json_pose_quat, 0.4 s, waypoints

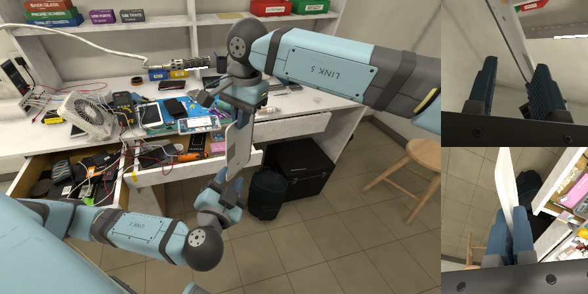R 500 206 270, 0 0 -100, 17 99 0, 4. L 413 184 156, 97 23 -3, -18 84 52, 36. Camera 138 43 555, 62 38 -69, 52 -86 0
{"right": {"position": [0.500, 0.206, 0.270], "rotation": [0.001, -0.084, -0.996, 0.000], "gripper": 0.004}, "left": {"position": [0.413, 0.184, 0.156], "rotation": [0.645, 0.112, 0.709, 0.261], "gripper": 0.036}}

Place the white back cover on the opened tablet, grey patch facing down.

{"right": {"position": [0.500, 0.204, 0.258], "rotation": [0.000, 0.084, -0.996, 0.000], "gripper": 0.000}, "left": {"position": [0.412, 0.188, 0.170], "rotation": [0.698, -0.041, 0.710, 0.083]}}
